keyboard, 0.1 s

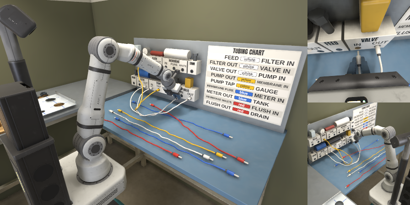R 138 439 1083, 40 79 46, 75 0 -66, 13. Camera 531, -1 40 92, 100 2 0

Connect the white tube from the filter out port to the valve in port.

> d2 w2 x13
